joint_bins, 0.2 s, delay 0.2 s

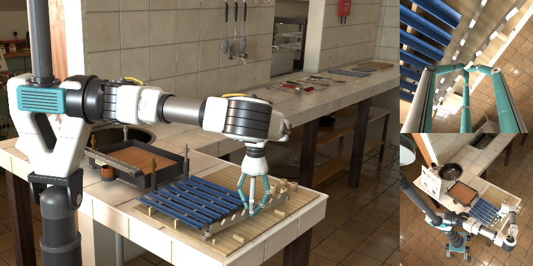R joints 79 116 -99 111 -93 69 -65, 222 -569 45, 2 -1 -100, -49 -87 0, 2, tips 0 -12 199, 0 4 196, -5 2 198. Torso joints 469. Base. Camera -1115 -669 743, 93 20 -31, 21 -98 2

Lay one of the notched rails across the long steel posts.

128 130 132 129 129 131 128 15 128 128 128 128 128 128 128 128 128 128 128 128 128
